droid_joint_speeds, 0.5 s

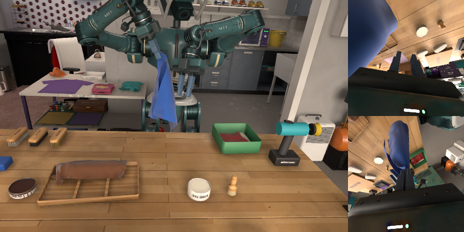R joints 106 32 -72 83 119 -98 -15, 458 -81 429, -7 43 -90, -97 20 17, 2. L joints 123 16 -114 87 104 -62 30, 549 16 318, 40 -14 -91, 58 80 13, 26. Torso joints 497. Base. Camera 1352 -60 604, -90 5 -43, 3 100 6

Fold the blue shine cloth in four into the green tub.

[0.06, 0.09, -0.03, 0.14, -0.08, 0.17, 0.48, 0.97, -0.05, 0.12, 0.01, -0.04, 0.12, 0.00, -0.33, 0.73, -0.001, 0.000, 0.000, 0.000]
